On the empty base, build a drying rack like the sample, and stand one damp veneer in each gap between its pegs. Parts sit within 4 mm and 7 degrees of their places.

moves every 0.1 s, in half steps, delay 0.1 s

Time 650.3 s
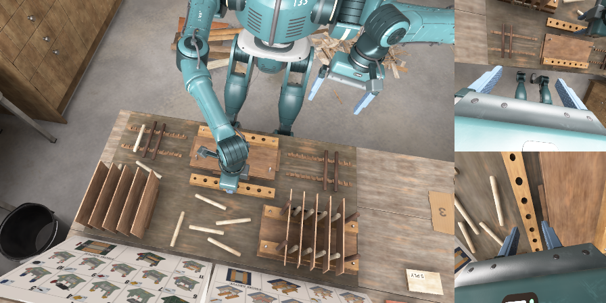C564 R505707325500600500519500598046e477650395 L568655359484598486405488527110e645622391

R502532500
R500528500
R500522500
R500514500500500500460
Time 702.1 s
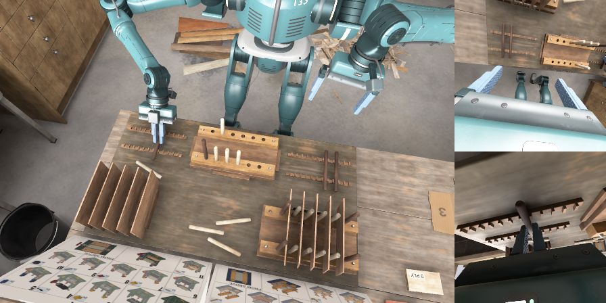C564 R444715363490582443599500484011e411661459 L568655359484598486405488527110e645622391

hold
R500482500
R500460500500502498500
R508444502504510488500
R518444506511522476500e500478488
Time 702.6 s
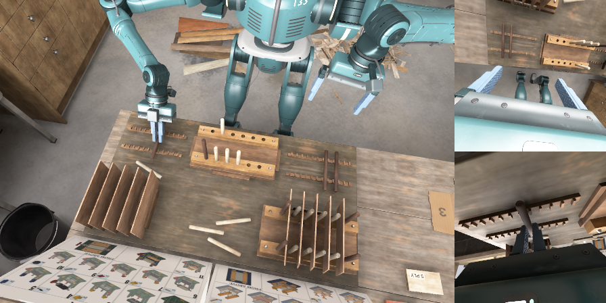C564 R444712363490582443599500483011e410660459 L568655359484598486405488527110e645622391

R526452507517534464500
R532464507521540456500
R534472507521542452500
R536474507521542454500
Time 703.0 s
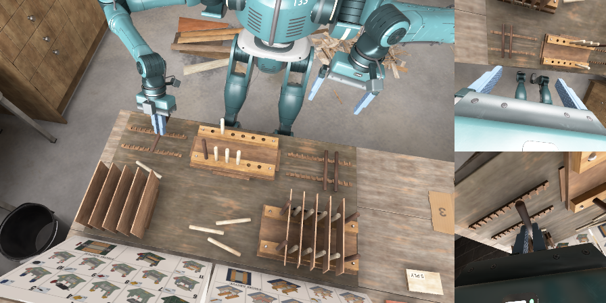C564 R449701365500589454590480461011e411656456 L568655359484598486405488527110e645622391

R538476509521542454500
R540476507521542454500
R540478507521542452500
R542478505521542452500
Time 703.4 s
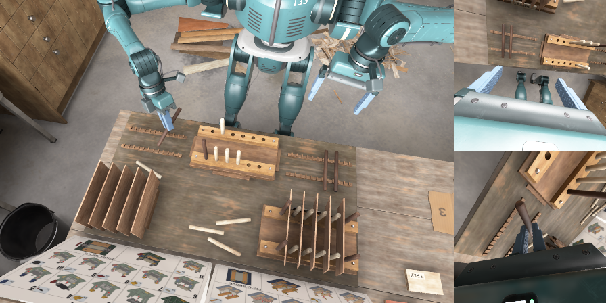C564 R457696367519592466562462432011e412656452 L568655359484598486405488527110e645622391

R544478505521542452500
R544478505521542454500
R542480505523544455500
R542480503521544452500
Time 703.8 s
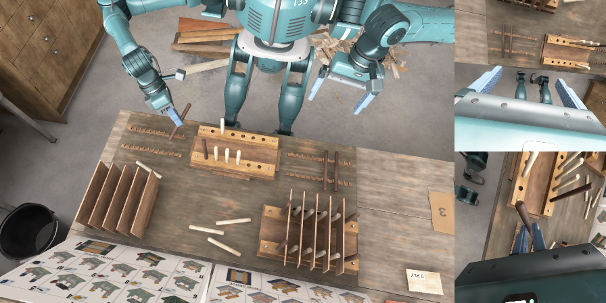C564 R466692368541587471524460412011e412657452 L568655359484598486405488527110e645622391

R544480503521542452500e496498516
R544482503521542452500e496502520
R542482503521542454500e495506522
R546484503521542454500
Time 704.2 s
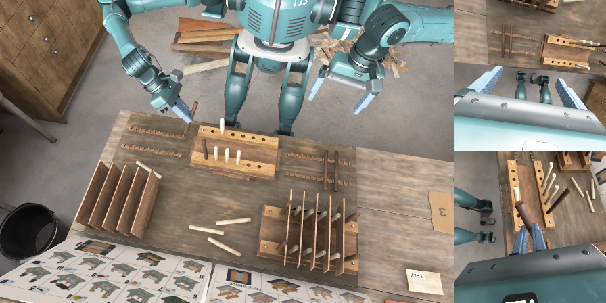C564 R475687369560574469482474405011e411657455 L568655359484598486405488527110e645622391

R554486503517538458500
R560494503515530466500
R546512505508518480500
R524526505
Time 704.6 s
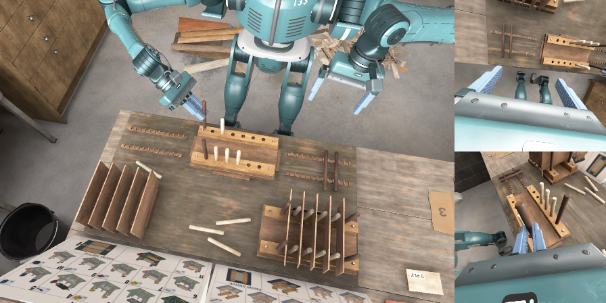C564 R486685370570559460452497412011e411659458 L568655359484598486405488527110e645622391

R508520502
R502510500500500500500
hold
hold
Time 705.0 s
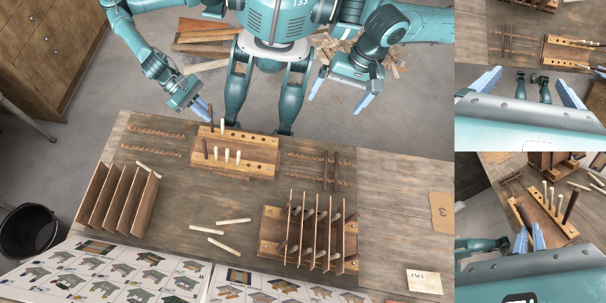C564 R490689371571557458449500414011e411660458 L568655359484598486405488527110e645622391

R500500500
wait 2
R502510500498500502500
R502518500
R502520500498500502500
R500518500
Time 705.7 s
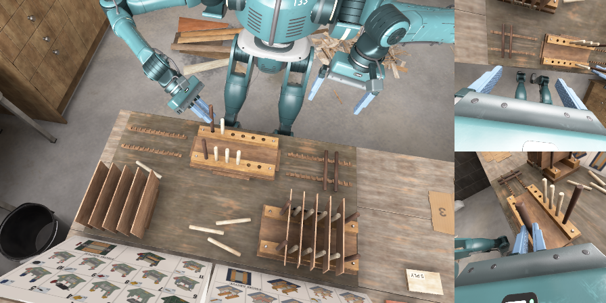C564 R490691371570557458449499414011e411661458 L568655359484598486405488527110e645622391

R500520502
R500522502
R500522500
R500520500
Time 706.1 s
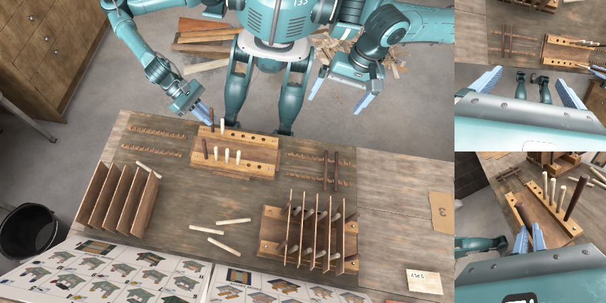C564 R490695371570557458449498414011e411662458 L568655359484598486405488527110e645622391

hold
hold
hold
R500500500500500500510
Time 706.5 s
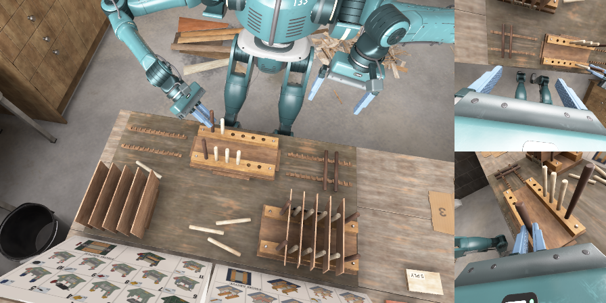C564 R490697371570557458449498414011e411663458 L568655359484598486405488527110e645622391

hold
hold
hold
R494490502
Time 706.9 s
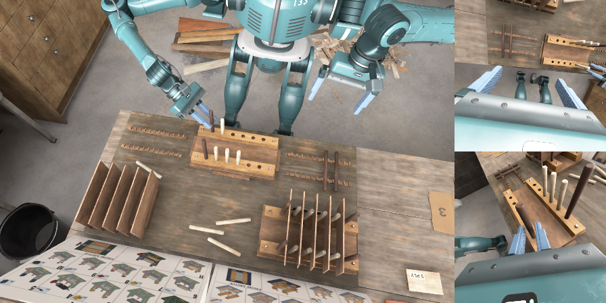C564 R490697371570557458449498414021e411663458 L568655359484598486405488527110e645622391

R486472506
R480454512
R476442515
R470438515498498502500
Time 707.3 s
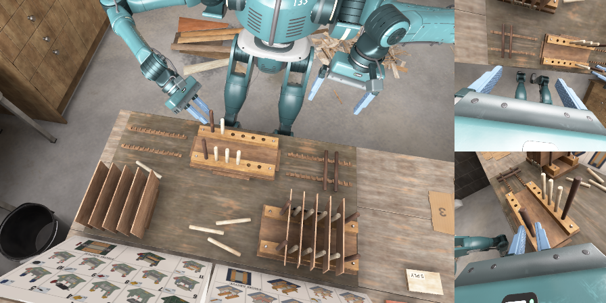C564 R487691372570558458449498414021e410661460 L568655359484598486405488527110e645622391

R462438509494494504500
R456452499484484510500
R454472489472470517500
R454490483463462523500
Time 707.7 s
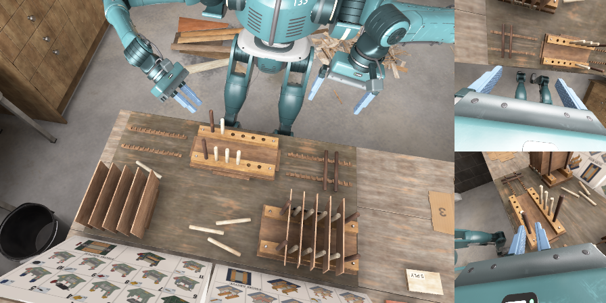C564 R478679374570558458457488410021e409657465 L568655359484598486405488527110e645622391

R458500481459458525500
R464504481457458527515
R464506479457458527500
R464508479457458527500
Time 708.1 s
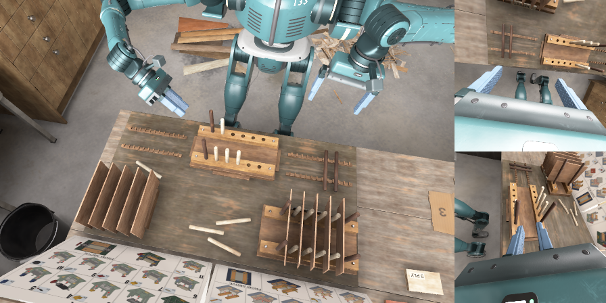C564 R470679369572559463490455411030e410658462 L568655359484598486405488527110e645622391

R466512479457458527500
R466512479457458527500e505504478
R466512479457458527500e505502476
R466514479457458527500
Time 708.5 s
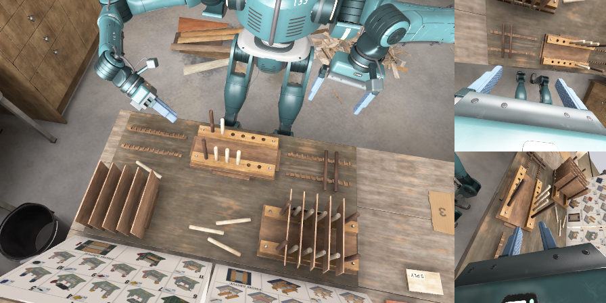C564 R462681365571562466527432432036e411660458 L568655359484598486405488527110e645622391

R466514479457460527500
R466514479457460527500
R468516479457458527500
R468518479457458527500
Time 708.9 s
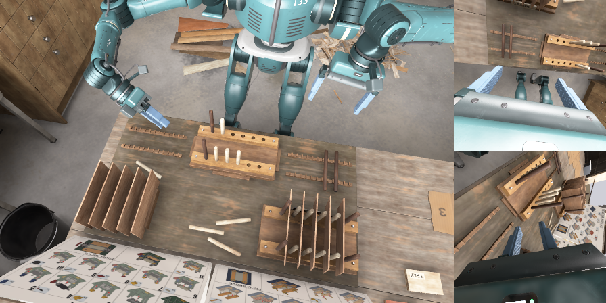C564 R455684360569565468556424468036e412662453 L568655359484598486405488527110e645622391

R468520479459458527500
R468520479459458527500
R469520477457458527500
R469520477457458527500
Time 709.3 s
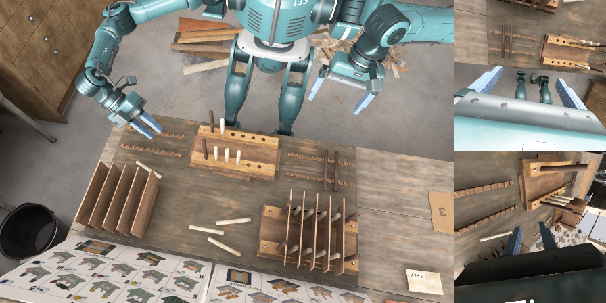C564 R449688356566568468574433511036e414664448 L568655359484598486405488527110e645622391

R471520477457458527500
R470522479457460527500
R470524479457458527500
R470526479457458527500
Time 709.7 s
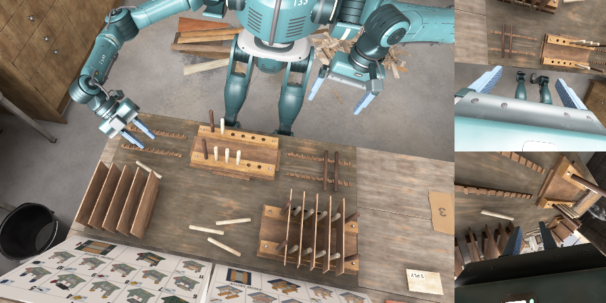C564 R442692351563570466574458552036e416666444 L568655359484598486405488527110e645622391

R472528479457458527500
R471534477461462525500
R467546475465466521500
R471552477476476515500
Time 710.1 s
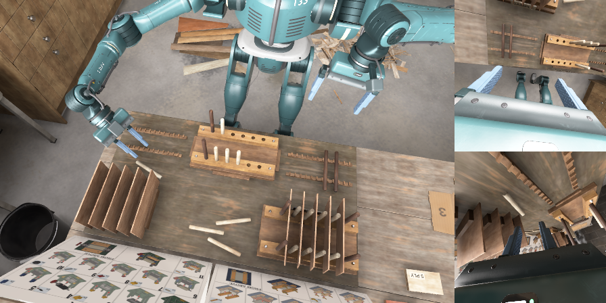C564 R436699346560571464559491580036e418669440 L568655359484598486405488527110e645622391

R480546486488490508500
R490532494
R496516498
hold
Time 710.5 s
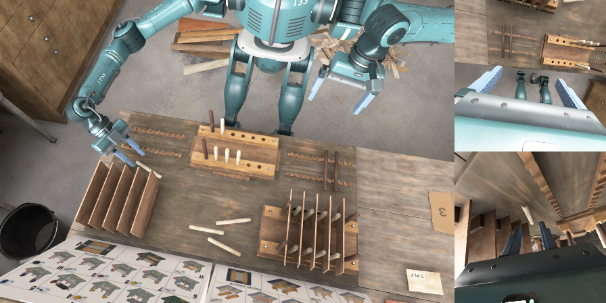C564 R432708343560571462553500585036e421672436 L568655359484598486405488527110e645622391

hold
R500500500
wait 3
R504516498500498500490
R506530496
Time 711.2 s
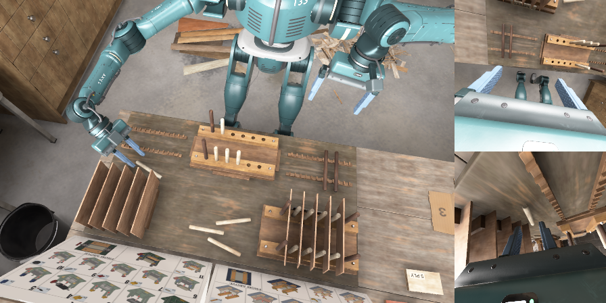C564 R432708343560571462553500585036e421672436 L568655359484598486405488527110e645622391

R504536496
R500528498
R500520500
R500514502
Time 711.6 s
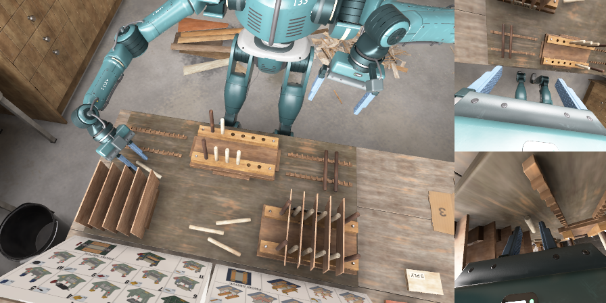C564 R433715342560571463553500585036e422674435 L568655359484598486405488527110e645622391

R500508500500500500466
R500504500
hold
hold
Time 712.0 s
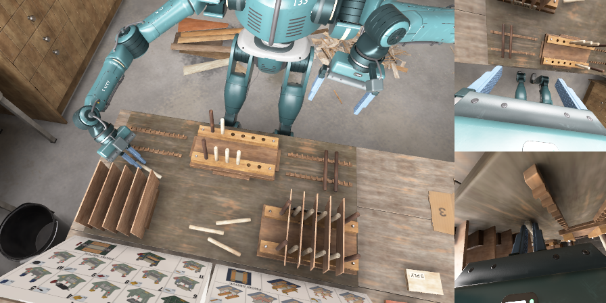C564 R433716342560571462553500585011e422675435 L568655359484598486405488527110e645622391

R500480500
R500458500
R500442498
R500438498
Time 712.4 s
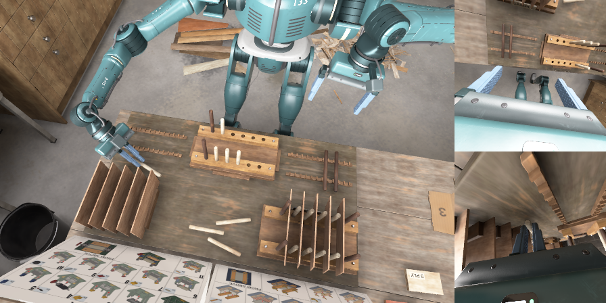C564 R433711342560571463553500585011e422674435 L568655359484598486405488527110e645622391

R500434498
R500434500
R500434500
R500436500
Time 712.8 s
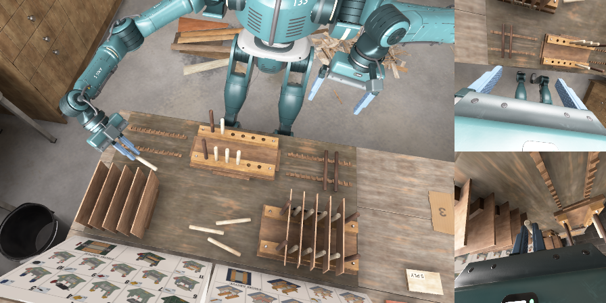C564 R433697342560571463553500585011e420668435 L568655359484598486405488527110e645622391

R502434500
R508430502
R530422509
R554420515
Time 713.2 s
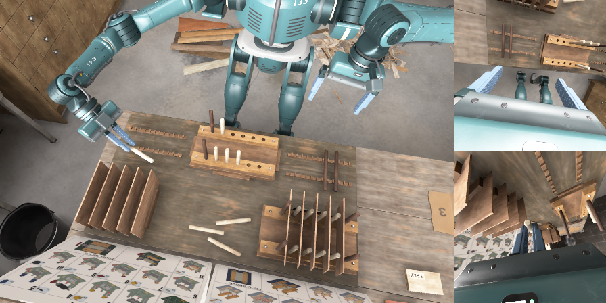C564 R434682343560571462553500585011e420663434 L568655359484598486405488527110e645622391

R574430522e488480518
R585442526500498500500e488480520
R591458530498490508500e492484514
R591468532496482520500e500488498
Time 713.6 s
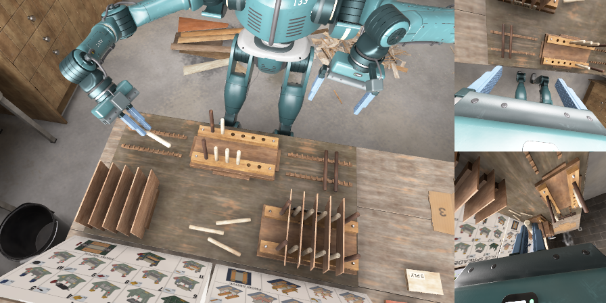C564 R450668348559572463552501585011e417658438 L568655359484598486405488527110e645622391

R583478530493474534500e506482486
R569486526489466544500
R559492523489462548500
R556496521489460550500
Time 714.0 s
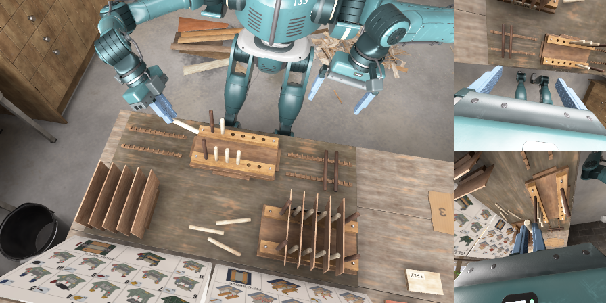C564 R467664355545584468531519593011e418654436 L568655359484598486405488527110e645622391

R554496521489460552500
R554496521487462552500
R554498519487462552500
R554500517489460552500
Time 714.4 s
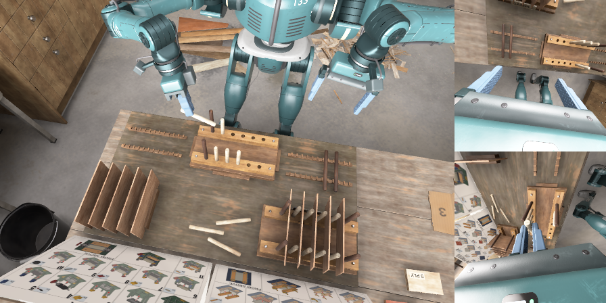C564 R478663359519593468493533594011e423648428 L568655359484598486405488527110e645622391

R554500517489460552500
R554500517489460552500e539452465
R554502517489462552500e541438471
R554504517487462552500e545432475
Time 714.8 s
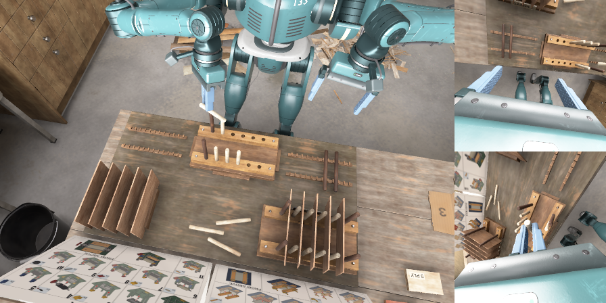C564 R490663363492592462454531583011e431640419 L568655359484598486405488527110e645622391

R556510517487460552500e553426477
R554516515489460550500e559434477
R554528515489464548500e567442476
R548546513489468544500e571460472
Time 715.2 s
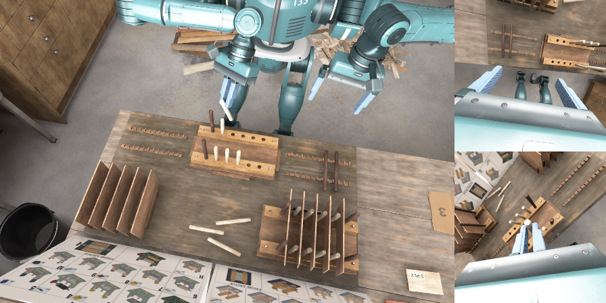C564 R501666367471580448424514563011e442626414 L568655359484598486405488527110e645622391

R530570509493476532500e553492471
R512586504498486518500
R500576502
R500552500
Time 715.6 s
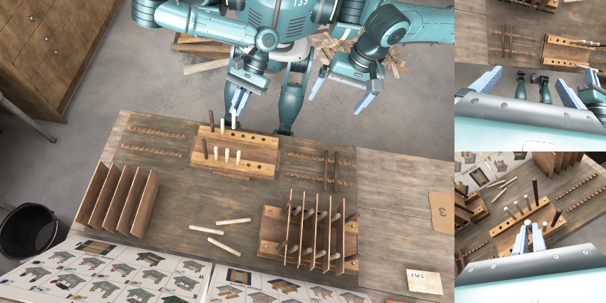C564 R506681368464571439414499551011e453623408 L568655359484598486405488527110e645622391

R502528500
R500510500500500500500
hold
R500500500
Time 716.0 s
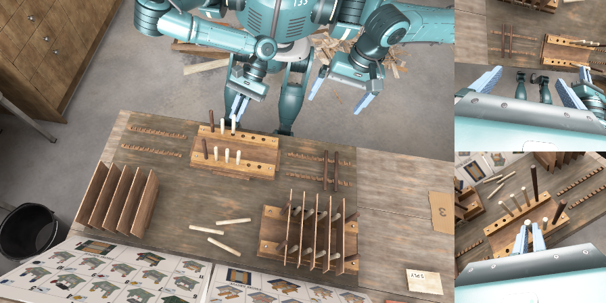C564 R506686368464571439414500551011e454627406 L568655359484598486405488527110e645622391

hold
R500500500
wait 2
R500508502498500500500
R500516504496500502500
R500518504
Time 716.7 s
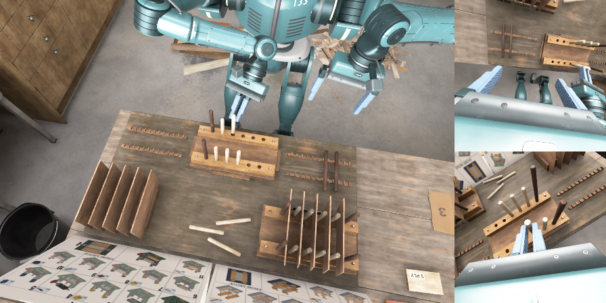C564 R506687368464570439414500551011e454627406 L568655359484598486405488527110e645622391

R500516502
R500520500
R500522500
R500522500
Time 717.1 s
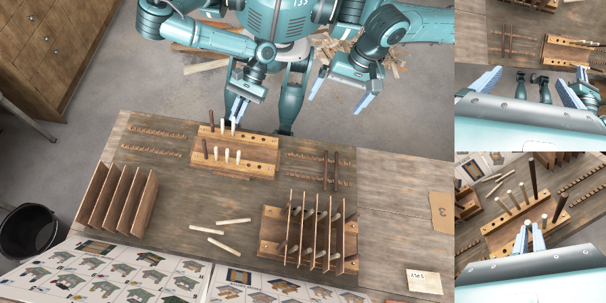C564 R506691369464569438414500551011e455629405 L568655359484598486405488527110e645622391

R500518500
R500512500
hold
hold
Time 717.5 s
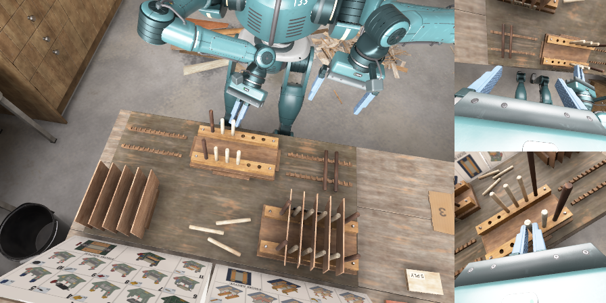C564 R506695368464569438414500551011e455631404 L568655359484598486405488527110e645622391

hold
R500500500500500500510
hold
hold
hold
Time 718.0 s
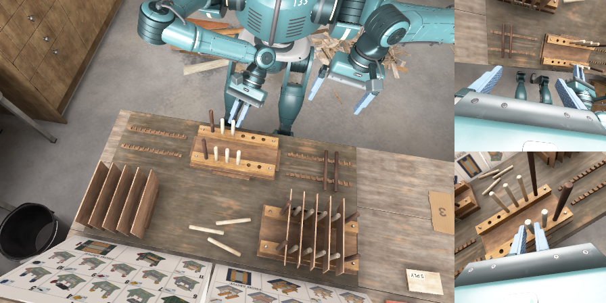C564 R506695368464569438414500551021e456631404 L568655359484598486405488527110e645622391

R502490504
R506474508
R508458514
R512446518
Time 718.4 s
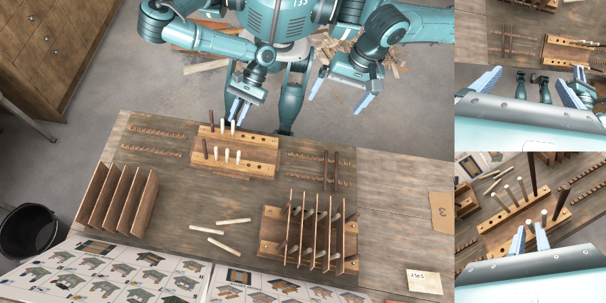C564 R507692369464569438414500551021e456630404 L568655359484598486405488527110e645622391

R512438518e506452516
R510430514e507434526
R506434510e503442526
R504448504
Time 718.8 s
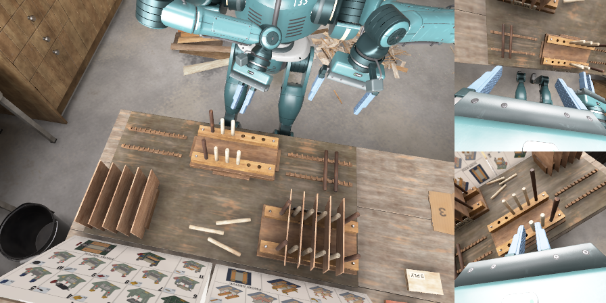C564 R509679373464569438414500550021e457620408 L568655359484598486405488527110e645622391

R500470500
hold
R500498500
R500500500
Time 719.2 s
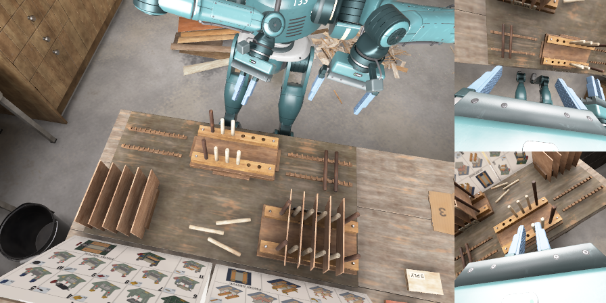C564 R509672374463569438414500551021e456615411 L568655359484598486405488527110e645622391

hold
hold
hold
B500499502
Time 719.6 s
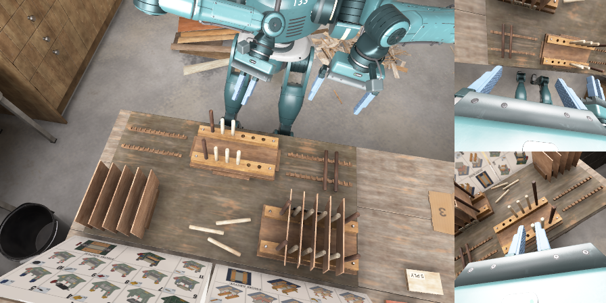C564 R509672374463569438414500551021e456615411 L568655359484598486405488527110e645622391

B500495506
B500490512
B501485517
B501481523
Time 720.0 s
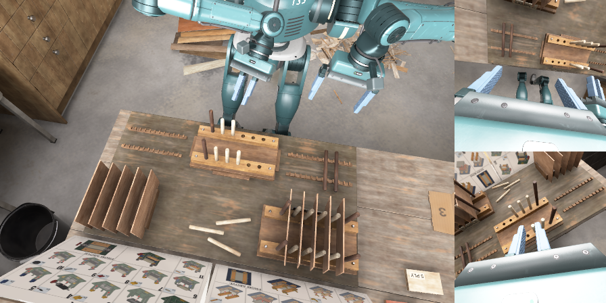C564 R509672374465569437413500549021e456615409 L568655360484598486404488525110e645622394

B501477528
B501474532
B501471536
B502468540
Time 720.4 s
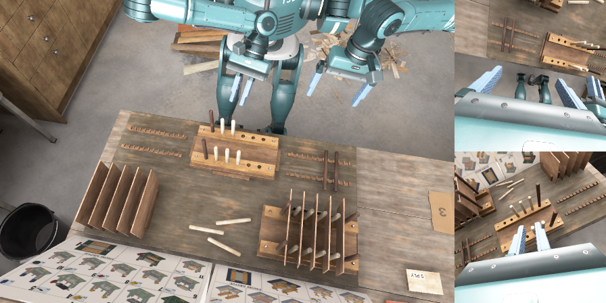C564 R508672373470569434409500541021e451615404 L567655364485598485402488517110e641622403

B502465543
B502463544
B502462546
B502462547
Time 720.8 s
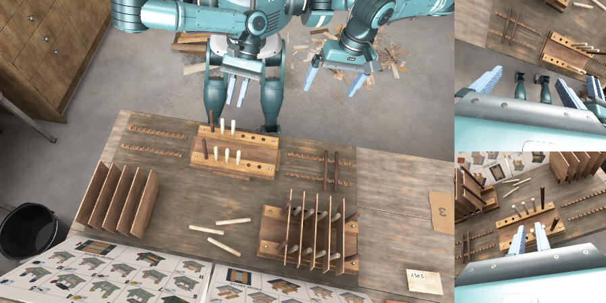C564 R505672371479569431404500529021e446615395 L566655370487598483401488504110e635622418

B502462547
B502463546
B502464545
B502466542
